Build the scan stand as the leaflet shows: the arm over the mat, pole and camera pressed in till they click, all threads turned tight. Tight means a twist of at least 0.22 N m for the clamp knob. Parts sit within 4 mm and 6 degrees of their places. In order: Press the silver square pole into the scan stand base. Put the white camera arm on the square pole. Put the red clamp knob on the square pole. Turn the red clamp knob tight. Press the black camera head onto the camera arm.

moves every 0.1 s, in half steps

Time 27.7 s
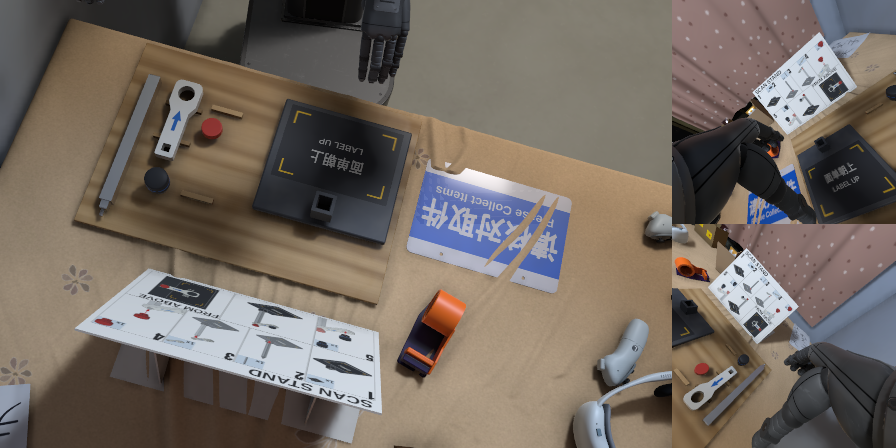C571 R436704409500600500491500400080t513490603i518589604m503590605r489590602l476588586e425618493 L531709385500600500509500600081t513510603i518411604m503410605r489410602l476412586e605648432

R502498502 L502498502
B502504500
B506514500
B512526500
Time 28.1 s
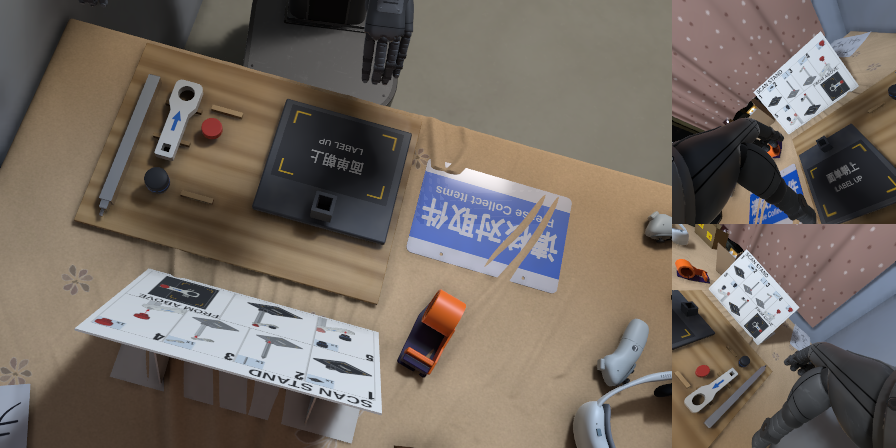C571 R439704407501600500491500400080t513490603i518589604m503590605r489590602l476588586e427618492 L534709384501600500509500600081t513510603i518411604m503410605r489410602l476412586e607648430

B518538500
B522547500
B524552500
B524552500
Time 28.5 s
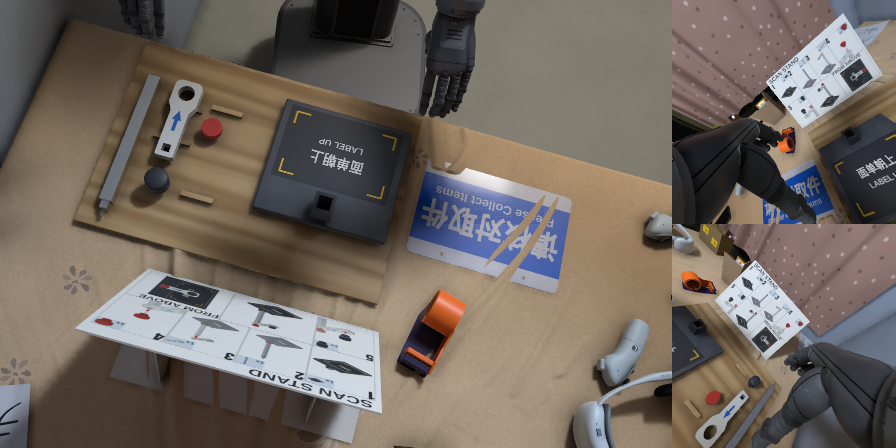C571 R461703394500600500491500400080t513490603i518589604m503590605r489590602l476588586e446618481 L556709371500600501509499600081t513510603i518411604m503410605r489410602l476412586e626648420

B522549500
B519542500
B515533500
B510521500
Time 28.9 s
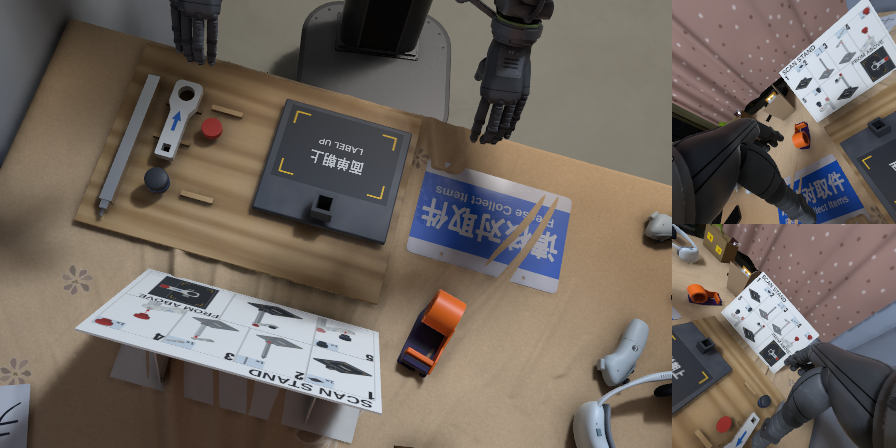C571 R476703386500600500491500400080t513490603i518589604m503590605r489590602l476588586e464618471 L571709363500600500509500600081t513510603i518411604m503410605r489410602l476412586e644648409

hold
hold
hold
hold
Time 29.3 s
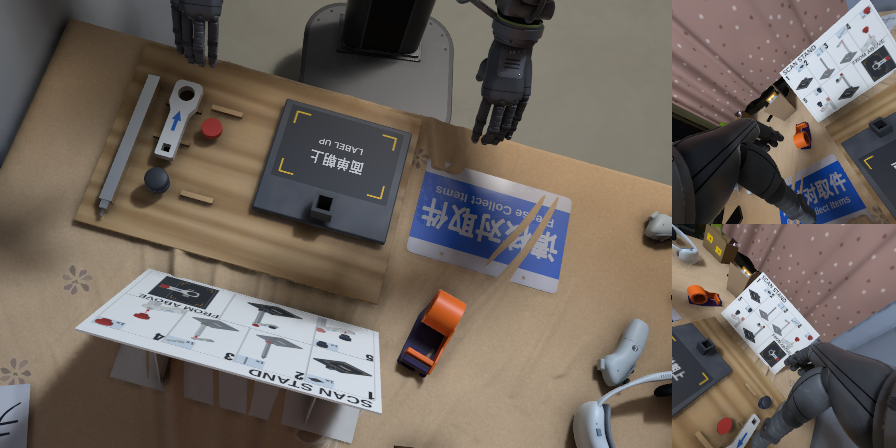C571 R476704386501600500491500400080t513490603i518589604m503590605r489590602l476588586e465618470 L571709362500600500509500600081t513510603i518411604m503410605r489410602l476412586e646648408

hold
hold
hold
hold
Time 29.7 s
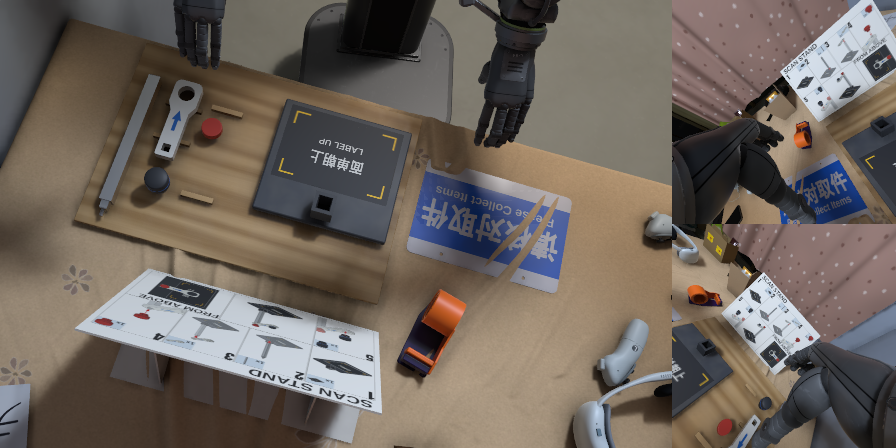C571 R477704385500600500491500400080t513490603i518589604m503590605r489590602l476588586e465618470 L572709361500600500509500600081t513510603i518411604m503410605r489410602l476412586e646648408

hold
hold
L502500502
hold
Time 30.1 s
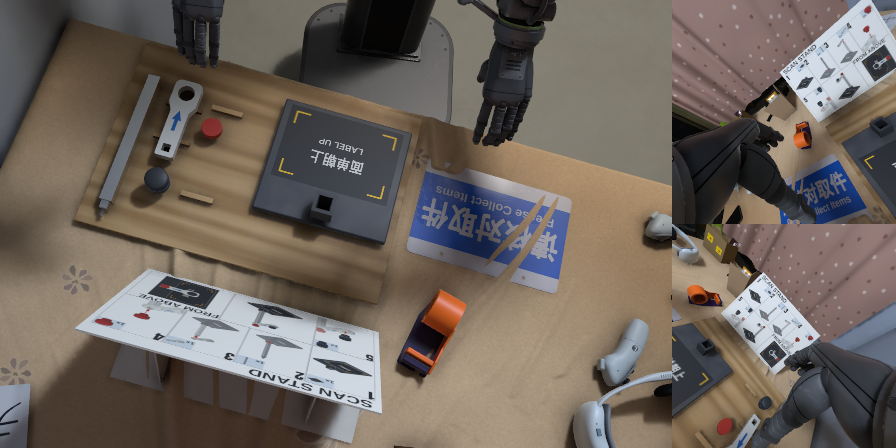C571 R477704385500600500491500400080t513490603i518589604m503590605r489590602l476588586e465618470 L572709362500600500509500600081t513510603i518411604m503410605r489410602l476412586e646648408

hold
R502504502e500508496 L502504502e500508500
R502514504e500518496 L502514502e500518500
R502528504e500530496 L502526502e498530500
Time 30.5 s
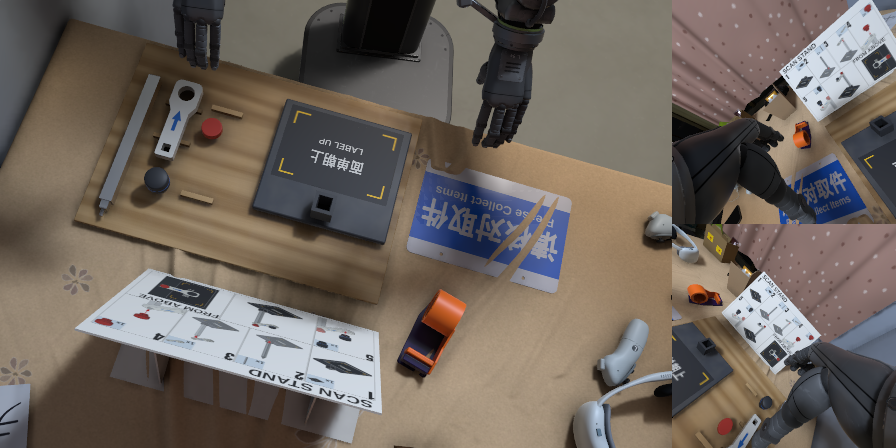C571 R477705385500600500491500400080t513490603i518589604m503590605r489590602l476588586e466619470 L572710362500600500509500600081t513510603i518411604m503410605r489410602l476412586e646649408

R502540502e500542496 L502538502e498540500
R502550502e500550494 L502550502e498550498
R502560502e502552490 L502560502e498558496
R502560502e502552490 L502560502e498558496
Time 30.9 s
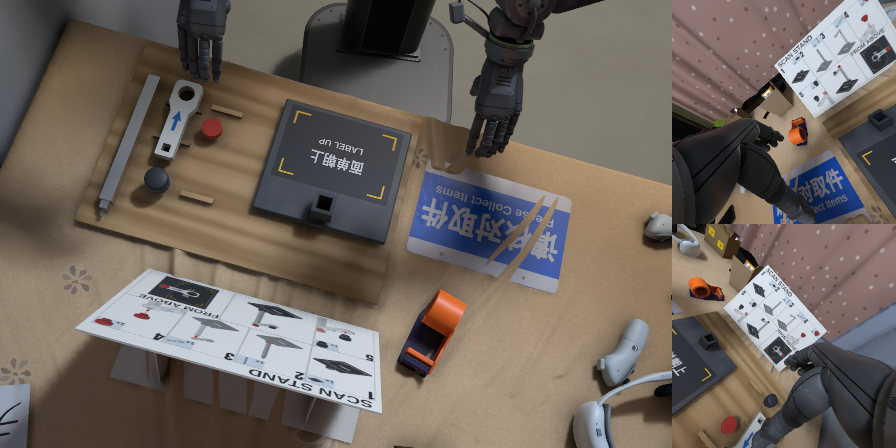C571 R477715385500600500491500400080t513490603i518589604m503590605r489590602l476588586e466627469 L572720362500600500509500600081t513510603i518411604m503410605r489410602l476412586e645657408

R502554502e502552492 L502554502e498556498
R502548502e500552496 L500550502e498552498
R502548502e500550496 L500548504e498552498
R502546502e500550498 L502546504e498550500
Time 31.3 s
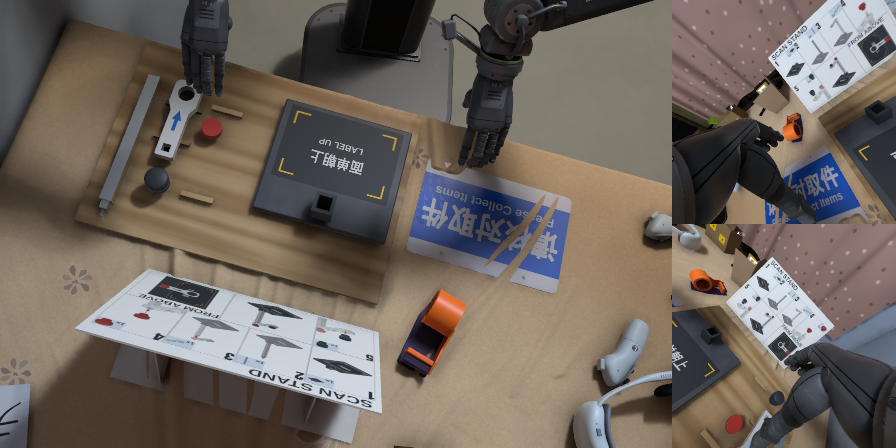C571 R477725385500600500491500400080t513490603i518589604m503590605r489590602l476588586e466636469 L572730362500600500509500600081t513510603i518411604m503410605r489410602l476412586e645667408

R502550502e500552496 L502550502e500552500
R502548502e500552498 L502550502e500552500
R502550502e500552496 L502550502e498552498
R500550502e500552496 L502550502e498552498
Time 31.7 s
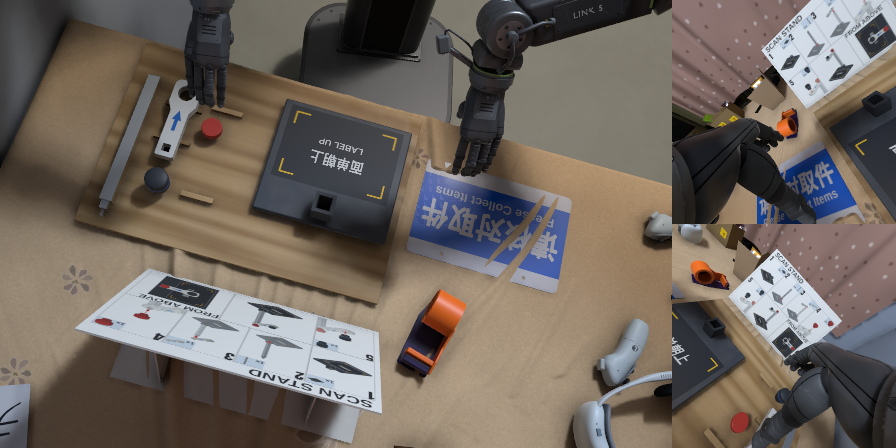C571 R477733385500600500491500400080t513490603i518589604m503590605r489590602l476588586e466645469 L572738362500600500509500600081t513510603i518411604m503410605r489410602l476412586e645676408

R500550504e500552496 L502550502e498552498
R502548504e500552498 L502548502e498552498
R502546502e498552498 L502546502e498550500
R502548502e500552496 L502548502e498550500
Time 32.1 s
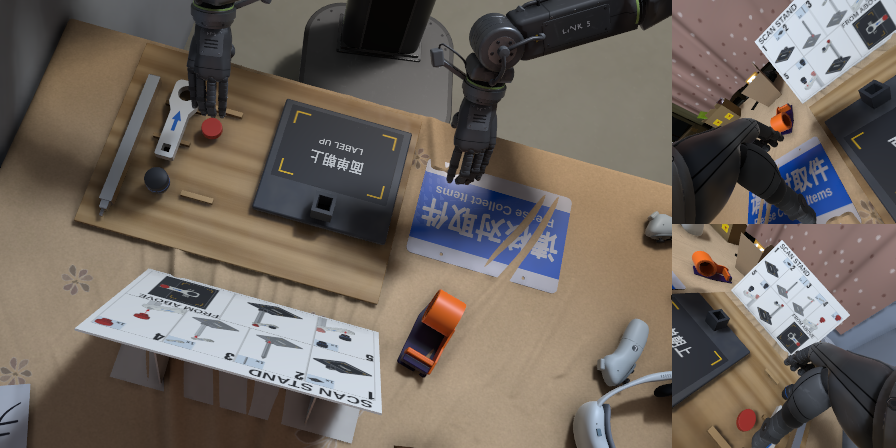C571 R477743385500600500491500400080t513490603i518589604m503590605r489590602l476588586e466655469 L572748362500600500509500600081t513510603i518411604m503410605r489410602l476412586e645685408

R502550502e500552496 L500550502e498552498
R502550502e500552496 L500550502e498554498
R502548502e500552498 L502548502e500552500
R502542502e498552502 L502544502e500550500
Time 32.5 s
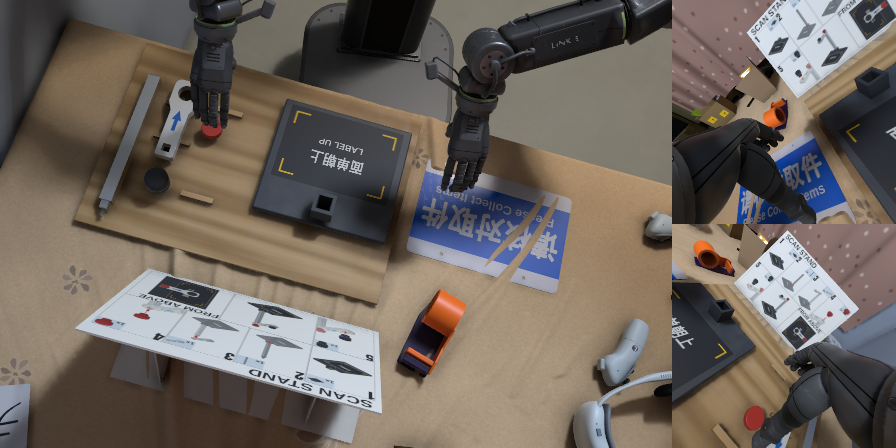C571 R477752385500600500491500400080t513490603i518589604m503590605r489590602l476588586e466664469 L572757362500600500509500600081t513510603i518411604m503410605r489410602l476412586e645694408

R502534502e496552506 L502536502e500544502
R502524502e496538504 L502524502e500532502
L502512502
hold
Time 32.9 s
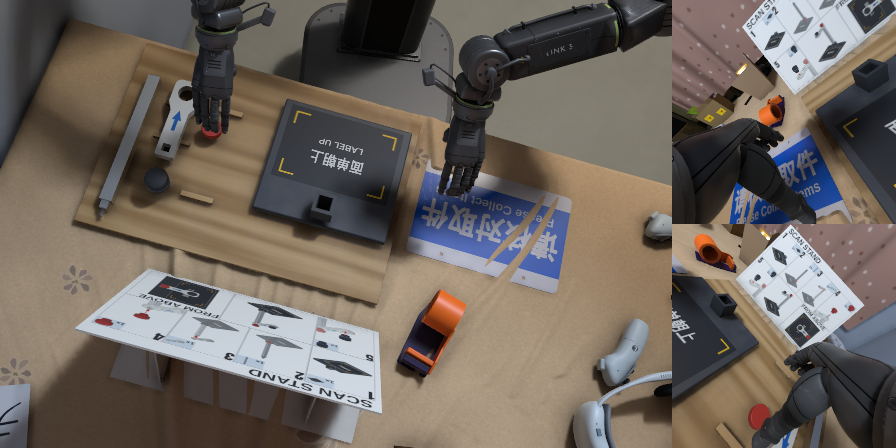C571 R477756385500600500491500400080t513490603i518589604m503590605r489590602l476588586e465671470 L572761362500600500509500600081t513510603i518411604m503410605r489410602l476412586e646700408

hold
R498502510t500502501i500498501m500498500r500498500l500499501
R494500520500496500500t500507501i500493501m500492500r500492500l500495503e480516522
R488500538498488502500t500511501i500488501m500488500r500488500l500491504e455534549
R479498552498478502500t500512500i500488500m500488500r500488500l501491504 L500498502
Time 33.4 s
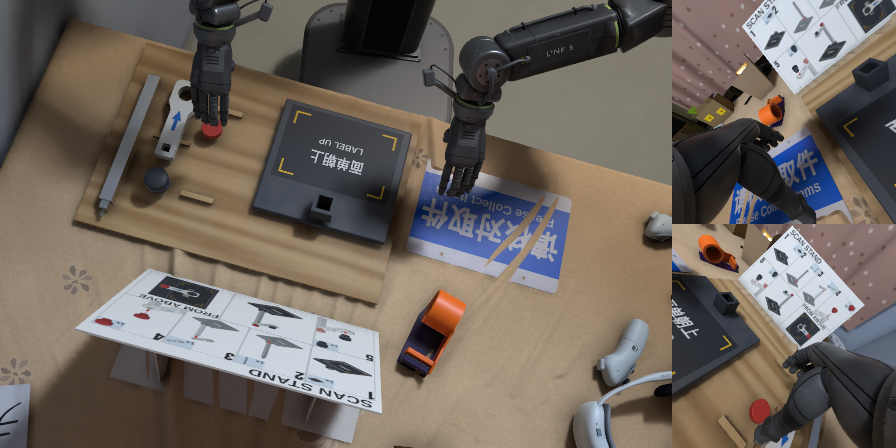C571 R476756388500600500493500400072t513497605i518581606m503582605r490582602l476583589e462673474 L572762362500600500509500600081t513510603i518411604m503410605r489410602l476412586e646701408

R473500560498468504500t500512500i500489500m500488500r500488500l501492503
R471500560498462504500t500511500i500490500m500489500r500489500l500491502
R469502556498456506500t500510500i500495500m500497500r500493500l500492501
R467502550498454506500t500502500i500499500m500499500r500499500l500498500
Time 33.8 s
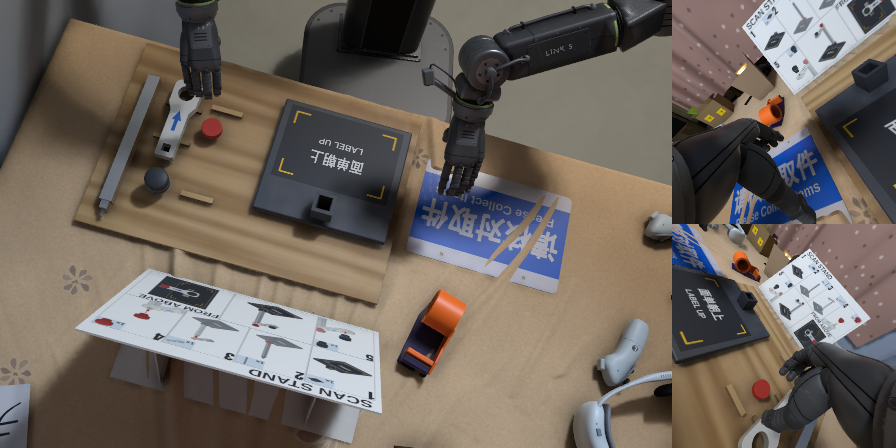C571 R470756398498600497515498401045t513511605i518568606m503569605r490568602l477571592e451685490 L572762362500600500509500600081t513510603i518411604m503410605r489410602l476412586e646701408

R463502542498454506500t500503500i500498500m500498500r500499500l500498500
R460502535498454506500t501515498i500491499m500494499
R456502527498454506500t500501500i500498500m500498500
R454504517498454506500
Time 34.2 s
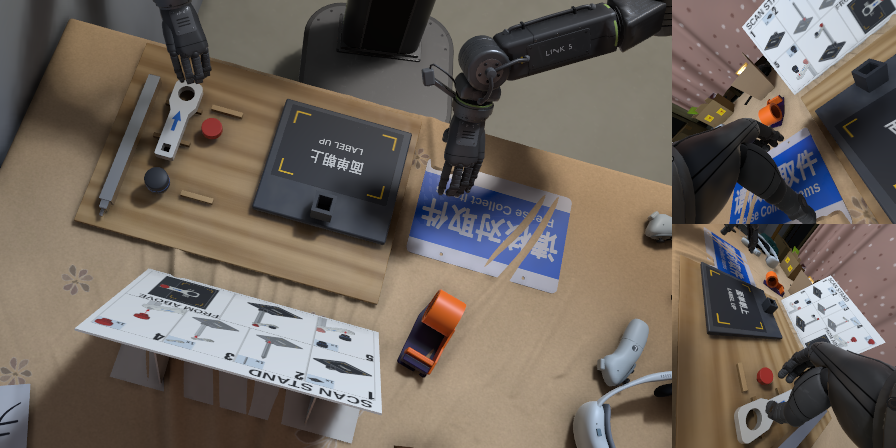C571 R462757405496600494542496410032t513520604i518563605m503566605r490567602l477569592e445700500 L572762362500600500509500600081t513510603i518411604m503410605r489410602l476412586e646701408

R450504505498454506500m500501500
R448506495496454506500
R446506485496456506500
R446508475496456506500t500499500
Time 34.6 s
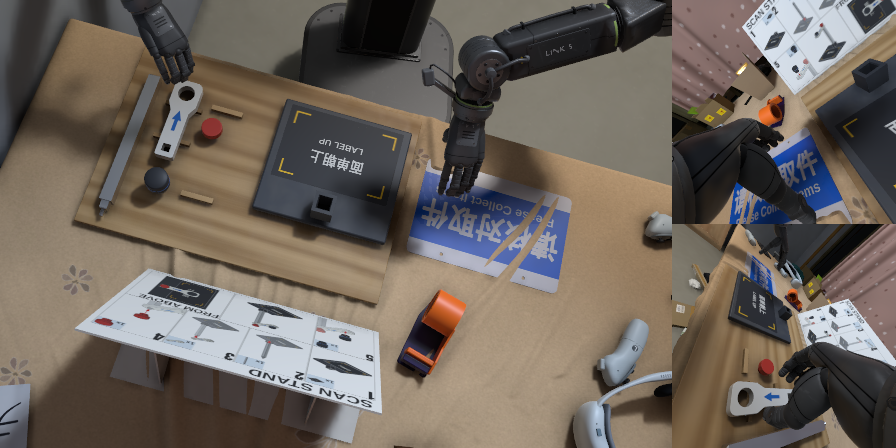C571 R453758404495599490567496425041t513513605i518566606m503567605r490567602l477569592e441710498 L572762362500600500509500600081t513510603i518411604m503410605r489410602l476412586e646701408

R448510465498456506500
R451512459498458506500
R460512461498466506500
R472512470498474504500
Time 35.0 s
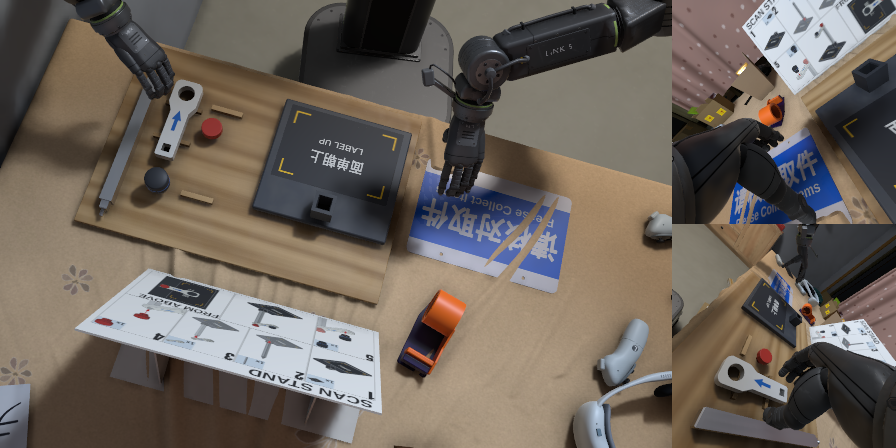C571 R445760398495599487582497443042t513512605i518566606m503567605r490567602l477569592e439727485 L572762362500600500509500600081t513510603i518411604m503410605r489410602l476412586e646701408

R482510476498480504500e503538448
R486510478500482504500e505506452
R484508476498482504500e503470458 Le498504498
R480512470498480504500e505458452 Le496504498
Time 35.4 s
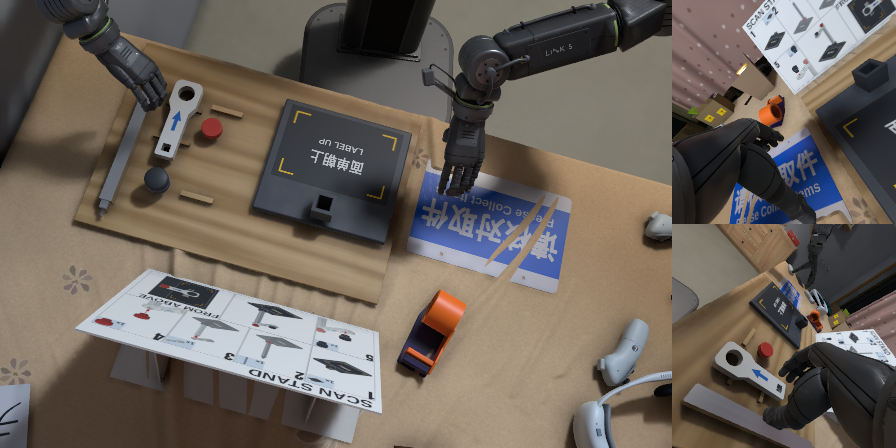C571 R441762392496599486590498457042t513512605i518566606m503567605r490567602l477569592e439730476 L572762362500600500509500600081t513510603i518411604m503410605r489410602l476412586e646701408

R474514466498480504500e509452442 Le498504498
R472518462498478504500e515450432 Le498504498
R473528460498480506500e521460422
R473540456498484506500e529470416
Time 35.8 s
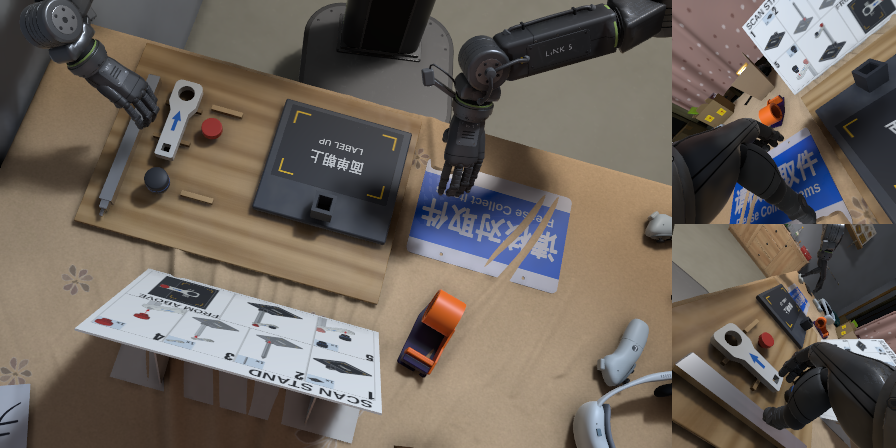C571 R436766385497599484595498470042t513512605i518566606m503567605r490567602l477569592e442722465 L572762362500600500509500600081t513510603i518411604m503410605r489410602l476412586e646701408

R478544466498490504500e525490428
R488540478
R496530492
R500518498500500502500
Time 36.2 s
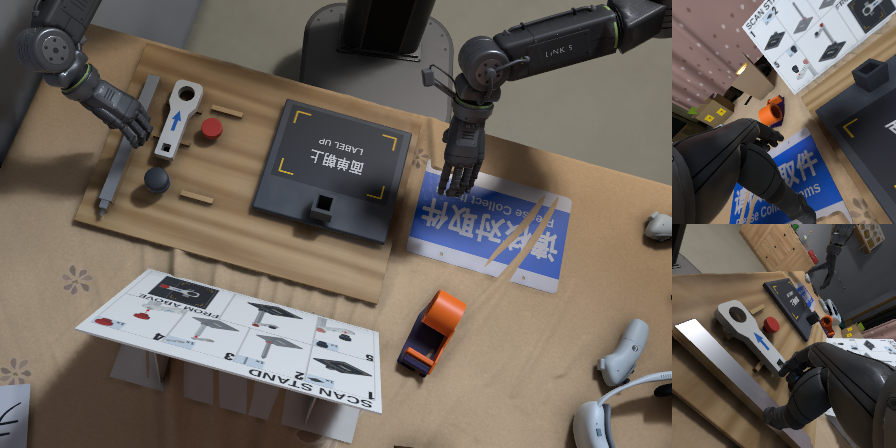C571 R433774379496598483597499474042t513512605i518566606m503567605r490567602l477569592e445722455 L572762362500600500509500600081t513510603i518411604m503410605r489410602l476412586e646701408

hold
hold
hold
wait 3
R506496504
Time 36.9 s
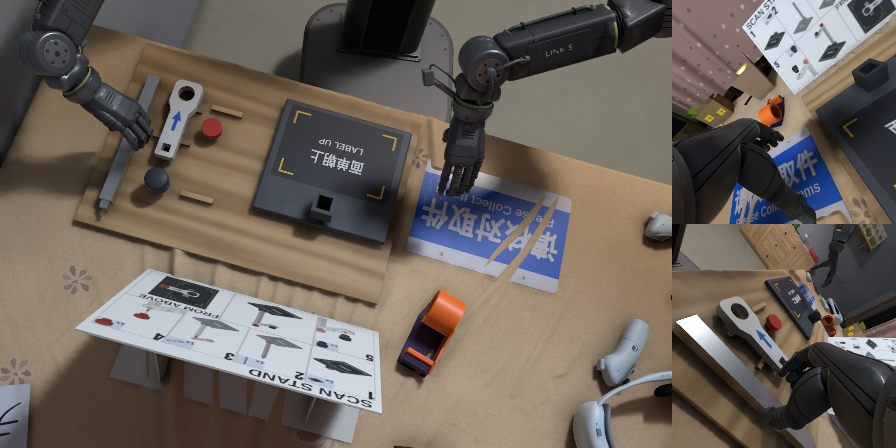C571 R433775379496598483597500474042t513512605i518566606m503567605r490567602l477569592e445722455 L572762362500600500509500600081t513510603i518411604m503410605r489410602l476412586e646701408

hold
R504496504
hold
hold
R500504500
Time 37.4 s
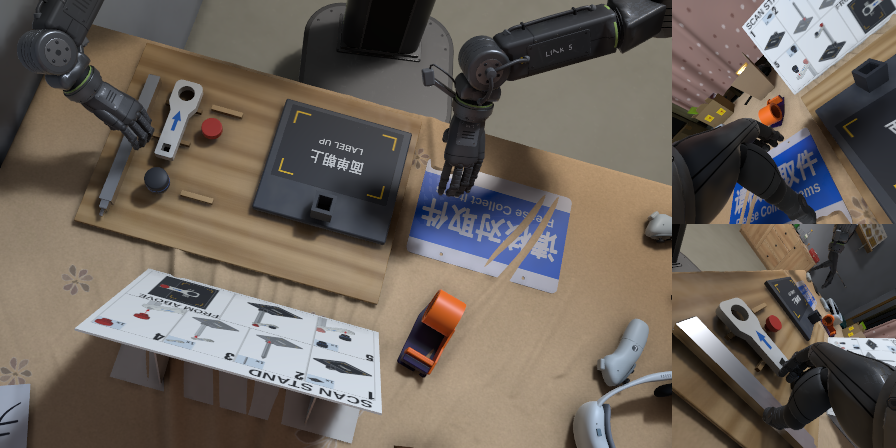C571 R433774380496598483597500474042t513512605i518566606m503567605r490567602l477569592e445722456 L572762362500600500509500600081t513510603i518411604m503410605r489410602l476412586e646701408

R498512500
R496526498
R496536498
R496536498
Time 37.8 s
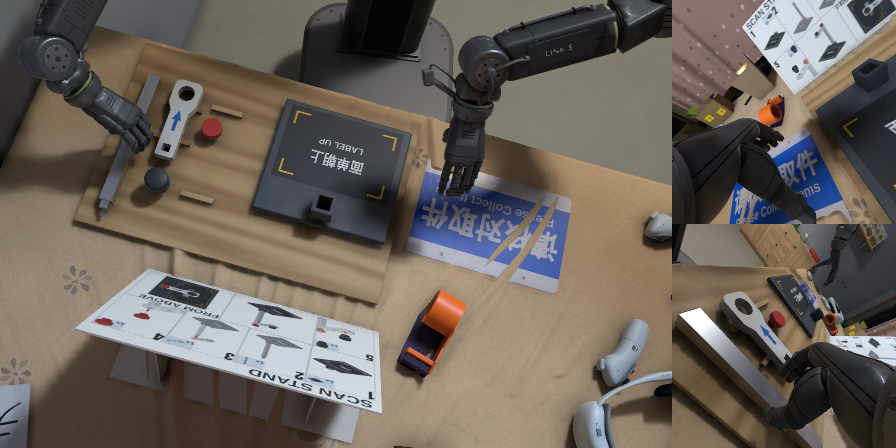C571 R432779379496598483597500474042t513512605i518566606m503567605r490567602l477569592e446724454 L572762362500600500509500600081t513510603i518411604m503410605r489410602l476412586e646701408

R500530500498500502500
R500520502
R502510502
R502502502
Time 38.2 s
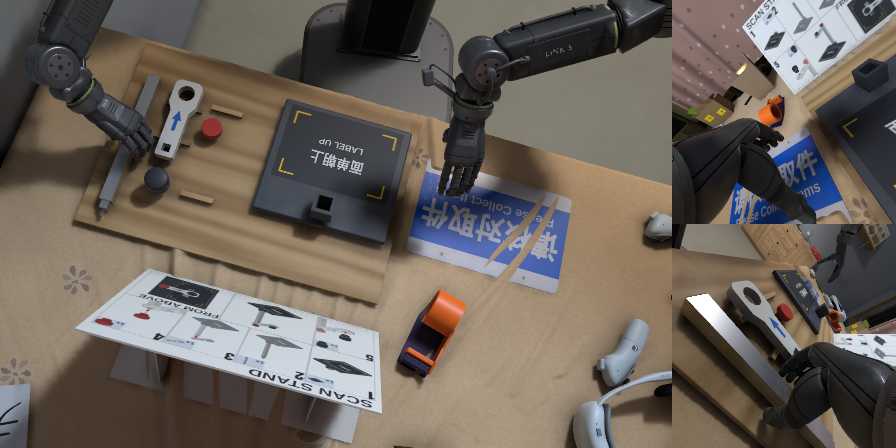C571 R432783379495598482597500474042t513512605i518566606m503567605r490567602l477569592e446726453 L572762362500600500509500600081t513510603i518411604m503410605r489410602l476412586e646701408

hold
hold
R502500502t500505500i500495500m500496500r500495500l500496500
hold
Rt500505500i500494500m500496500r500495500l500496500
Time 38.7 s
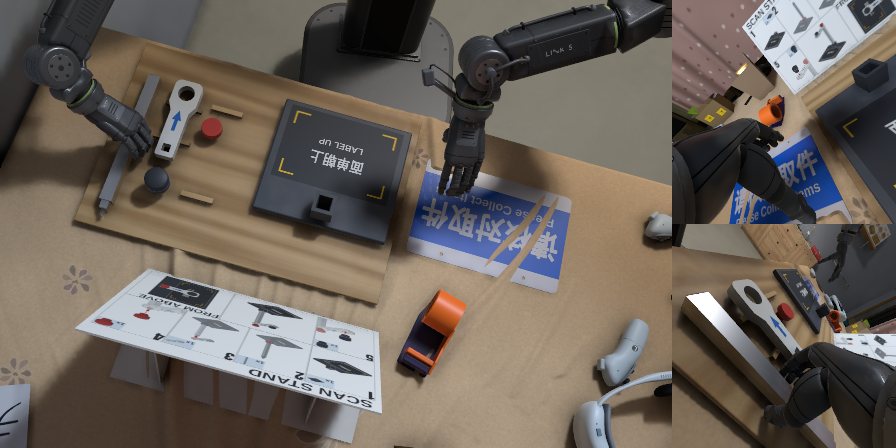C571 R432784379495598482597500474035t513515605i518563606m503564605r490564602l477566592e446726453 L572762362500600500509500600081t513510603i518411604m503410605r489410602l476412586e646701408

R504500502t500504500i500494500m500496501r500495500l500496500
Rt500504500i500494500m500496501r500495500l500496500
Rt500504500i500494500m500495500r500495500l500496500
Rt500504500i500494500m500494500r500495500l500495500
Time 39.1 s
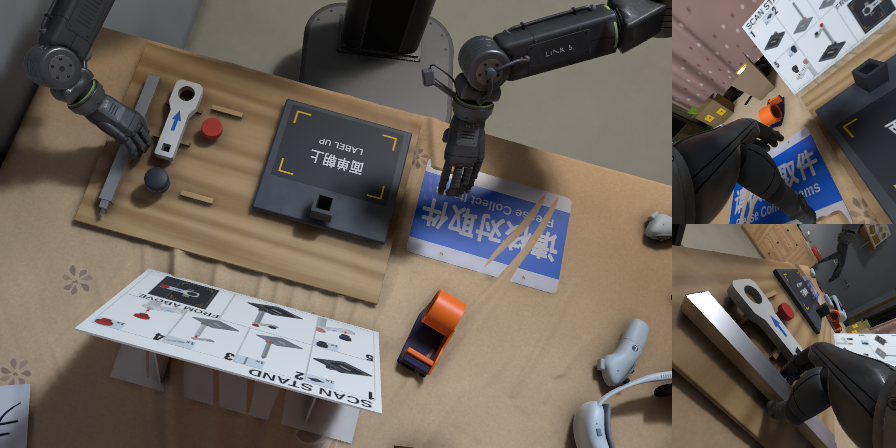C571 R432784379495598482597500474025t513520605i518556606m503559606r490558602l477561592e446726453 L572762362500600500509500600081t513510603i518411604m503410605r489410602l476412586e646701408

Rt500505500i500499500m500494500r500495500l500495500
Rt500505500m500494500r500495500l500495500
Rt500500499m500494500r500494500l500495500
Rt500508498i500494499m500497499r500498499l500493500
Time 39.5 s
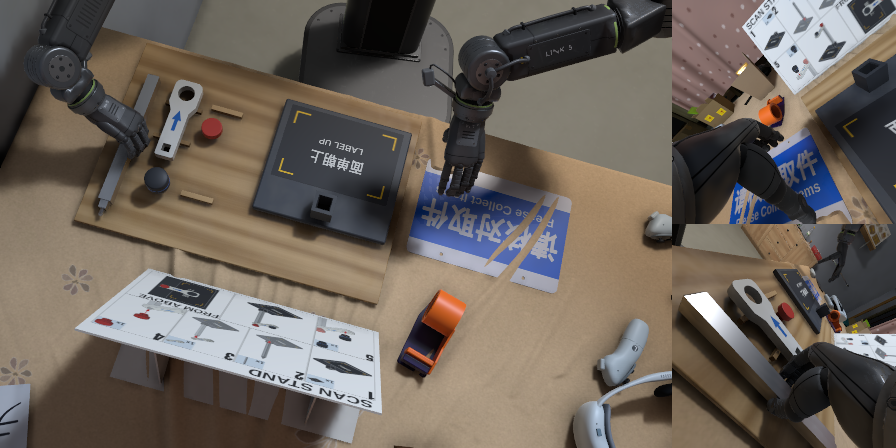C571 R432784379495598482597500474020t513522605i518555606m503554606r489554603l477555592e446726453 L572762362500600500509500600081t513510603i518411604m503410605r489410602l476412586e646701408

Rt502523492i499486496m500495497r500496498
Rt504535485i499481493m500493496r500495498
Rt504536483i499481492m500491496r501495498
Rt504536482i499480491m501490495l500498500
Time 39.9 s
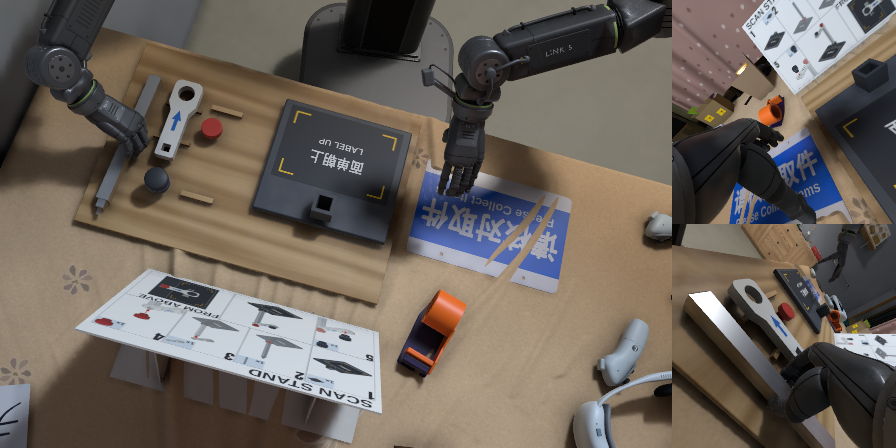C571 R432784379495598482597500474016t513524604i517552606m503553605r489552602l477549592e446726453 L572762362500600500509500600081t513510603i518411604m503410605r489410602l476412586e646701408

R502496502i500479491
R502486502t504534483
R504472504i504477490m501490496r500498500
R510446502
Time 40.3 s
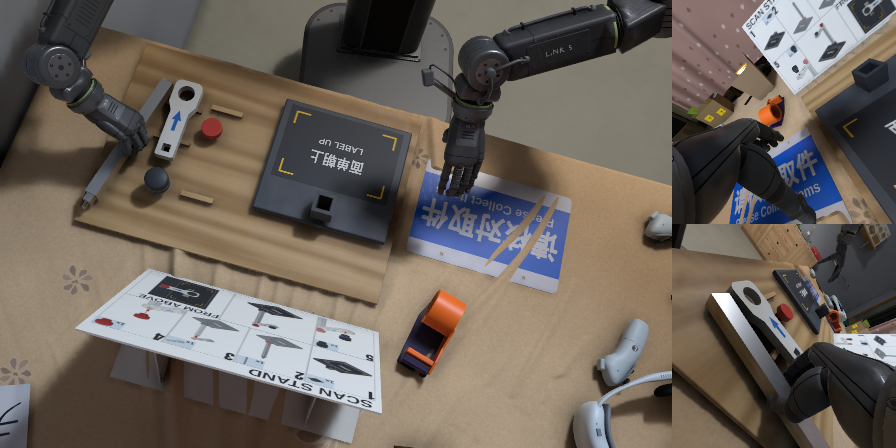C571 R432783379495598482597500474015t515525604i514553605m503552605r490550601l476548592e446725453 L572762362500600500509500600081t513510603i518411604m503410605r489410602l476412586e646701408

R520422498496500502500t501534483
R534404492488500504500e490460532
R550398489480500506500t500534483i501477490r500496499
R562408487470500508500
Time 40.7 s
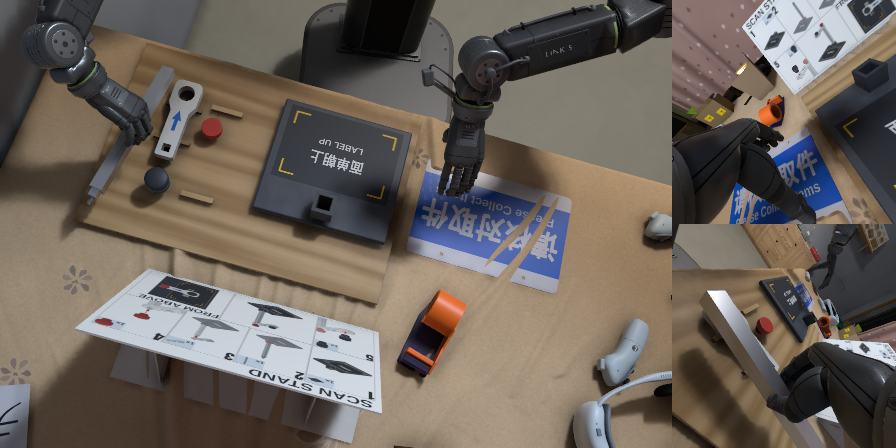C571 R437767377493597476597501474015t515525604i515553606m504552605r490550602l476548592e444719460 L572762362500600500509500600081t513510603i518411604m503410605r489410602l476412586e646701408

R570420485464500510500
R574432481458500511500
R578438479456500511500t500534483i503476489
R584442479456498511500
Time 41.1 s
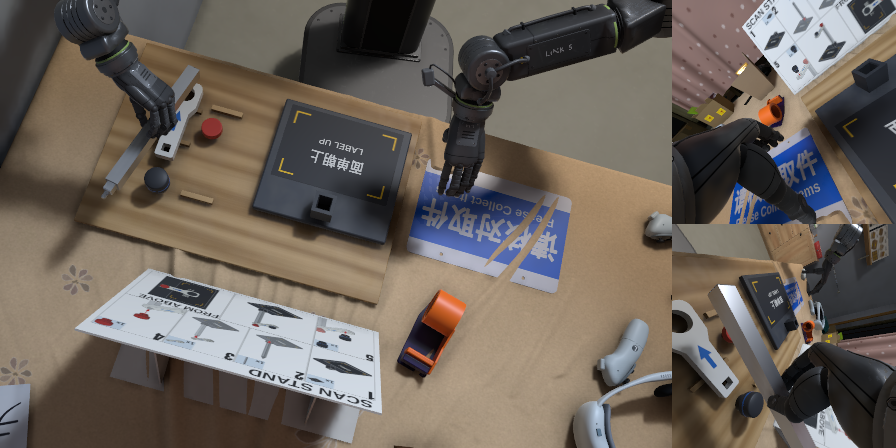C571 R449754373486588454596501473015t514525604i515553606m504552605r490548601l476547592e441719470 L572762362500600500509500600081t513510603i518411604m503410605r489410602l476412586e646701408

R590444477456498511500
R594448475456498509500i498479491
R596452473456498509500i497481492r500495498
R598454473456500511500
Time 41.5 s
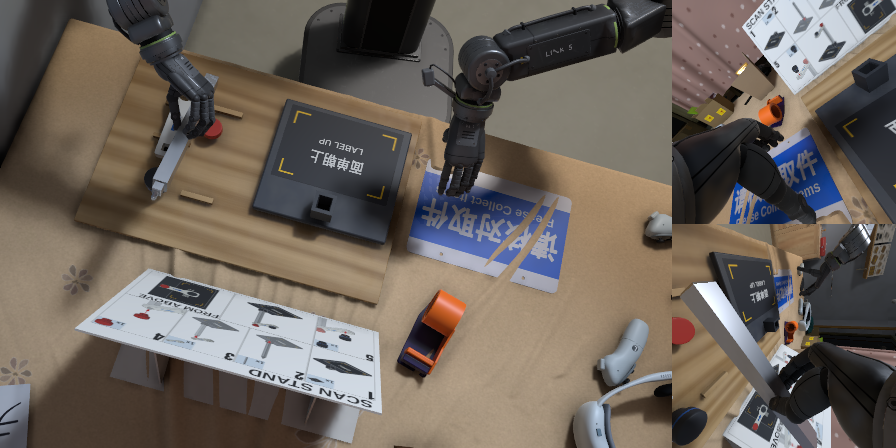C571 R465744367480571432596501473016t512525604i518553605m504554606r489551602l476547592e440720474 L572762362500600500509500600081t513510603i518411604m503410605r489410602l476412586e646701408

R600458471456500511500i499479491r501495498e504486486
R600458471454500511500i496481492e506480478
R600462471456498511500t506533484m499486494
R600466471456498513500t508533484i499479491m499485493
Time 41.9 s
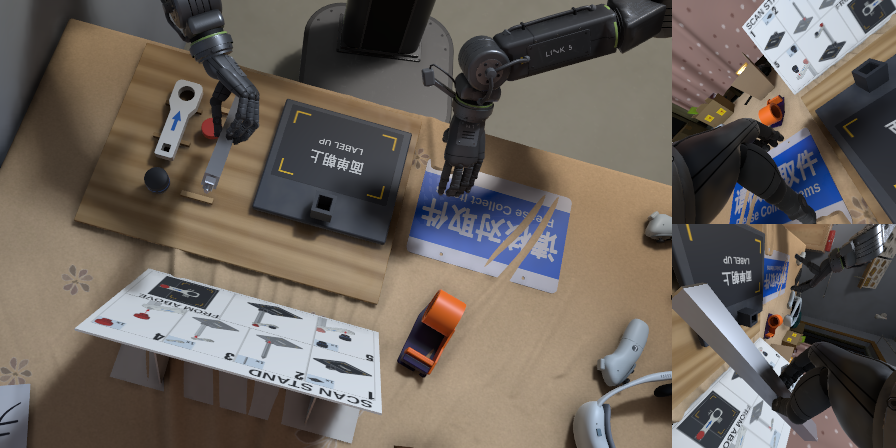C571 R482737361475548416596501472016t508525604i514553605m504555606r490546600l476547592e441717471 L572762362500600500509500600081t513510603i518411604m503410605r489410602l476412586e646701408

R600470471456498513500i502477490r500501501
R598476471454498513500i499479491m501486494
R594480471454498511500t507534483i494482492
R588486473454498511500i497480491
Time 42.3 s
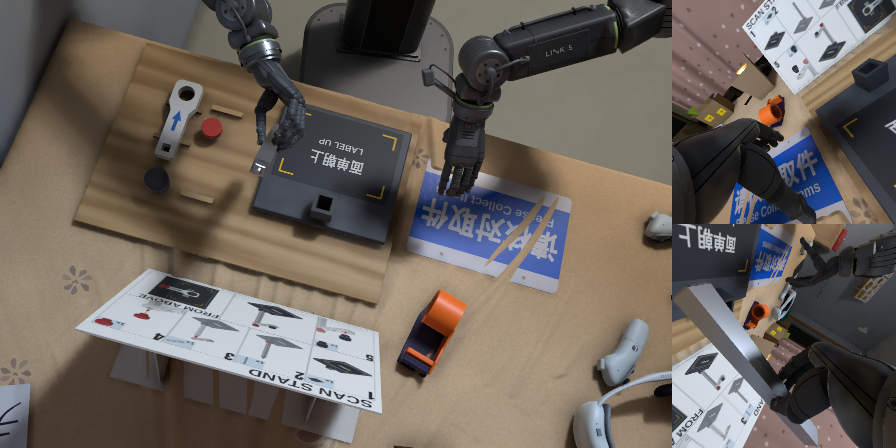C571 R499731356473522406596502473016t510525604i518553606m503554606r490546601l476547592e443718461 L572762362500600500509500600081t513510603i518411604m503410605r489410602l476412586e646701408

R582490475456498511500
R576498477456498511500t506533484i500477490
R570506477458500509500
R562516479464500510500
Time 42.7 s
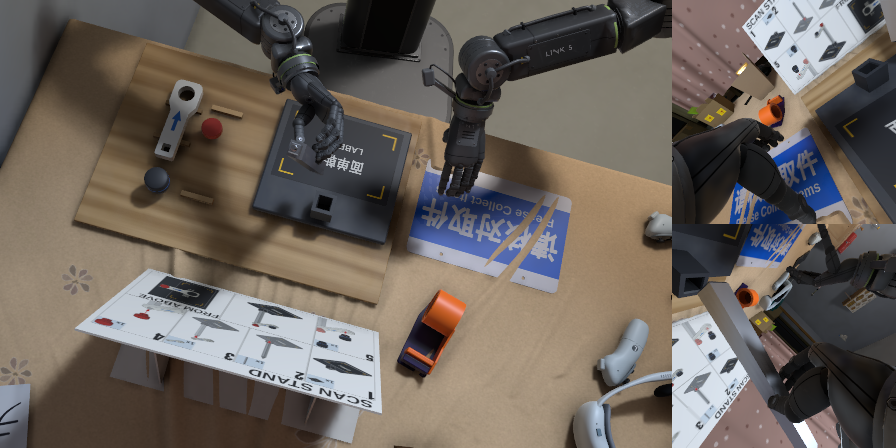C571 R512729351473498404596501473016t514525604i518554606m503553606r490546601l476548592e448728449 L572762362500600500509500600081t513510603i518411604m503410605r489410602l476412586e646701408

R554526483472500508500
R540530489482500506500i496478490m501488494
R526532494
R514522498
